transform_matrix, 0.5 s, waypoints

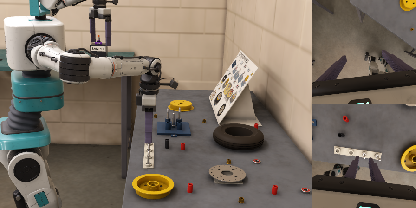R 373 -424 932, 0 0 -100, -36 -93 0, 34. L 388 335 1153, 0 0 -100, 32 -95 0, 128. Base. Camera -102 -1702 1486, 35 89 -30, 93 -36 2
right matrix: 0.933 -0.359 -0.002 0.373 -0.359 -0.933 0.001 -0.424 -0.002 0.000 -1.000 0.932; gripper: 0.034
left matrix: 0.946 0.324 -0.001 0.388 0.324 -0.946 -0.003 0.335 -0.002 0.002 -1.000 1.153; gripper: 0.128
base: 0.000 0.000 0.000

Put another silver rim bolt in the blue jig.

right matrix: 0.933 -0.360 -0.001 0.373 -0.360 -0.933 0.000 -0.425 -0.001 0.001 -1.000 0.898
left matrix: 0.946 0.324 -0.001 0.388 0.324 -0.946 -0.002 0.335 -0.001 0.002 -1.000 1.153
